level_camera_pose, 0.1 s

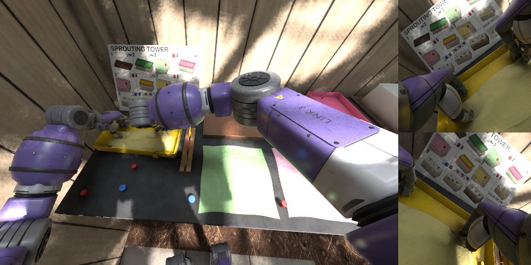R -162 452 379, 0 100 1, 11 -1 99, 2, tips 15 30 124, 21 45 124, 5 48 125, -12 47 122. L -338 453 375, 0 100 4, -11 4 -99, 41, tips 15 -20 124, 21 -75 126, 4 -75 125, -13 -76 122. Base. Camera 481, 0 78 63, 100 0 0
R459613345500600501511499599002t500500500i500500500m500500500r500500500 L416613344500600504489504401041t500500500i500500500m500500500r500500500 B500500500

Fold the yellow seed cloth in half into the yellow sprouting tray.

R459613345500600501511499599000t501510498i499495498m500497499 L416614345500600506489506401040i500501499
